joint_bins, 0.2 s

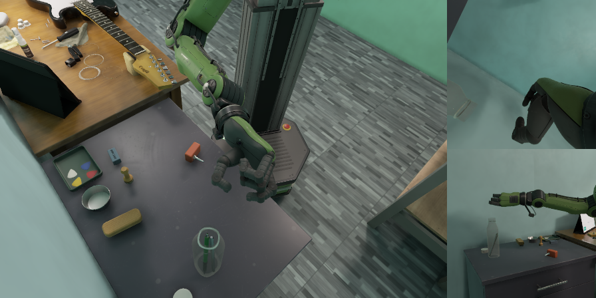R joints 2 39 106 -16 -48, 606 -389 303, 79 -61 -1, 61 79 5, 15, tips 17 26 106, 17 68 108, 7 43 74, -10 40 66. Torso joints 708. Camera 782 -480 710, -55 19 -82, 25 97 6

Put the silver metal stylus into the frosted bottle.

126 127 135 122 127 40 128 128 128 128 128 128 128 128 128 128 128 128 128
